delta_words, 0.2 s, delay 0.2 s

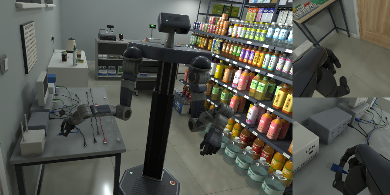R -410 698 1049, -31 93 -18, -54 -1 84, 3, tips 21 32 107, 21 57 110, 7 45 62, -10 43 56, -22 42 51. L 329 598 854, -33 94 7, 21 1 98, 12, tips 18 -28 107, 17 -67 108, 6 -43 74, -10 -40 66, -21 -39 60. Base. Camera 752, 4 37 93, 99 -10 0

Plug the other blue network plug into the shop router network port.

R left 7 down 13 near 2 cw 16 close 3t501509495i500487492m500500500r500500499l501500501 L right 0 close 1i500500500m500500500r500500500l500500500 B500500500
